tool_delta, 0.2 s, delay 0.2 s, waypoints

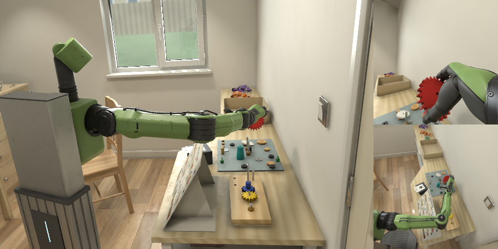R 278 475 1414, 8 65 76, 76 -53 37, 91, tips 14 -7 124, 21 102 125, 3 97 126, -13 95 122. Base. Camera 737, -2 32 95, 100 6 0

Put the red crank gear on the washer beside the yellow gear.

R500500500500500500485t500529502i500489503m500490499r500494500 B497500362
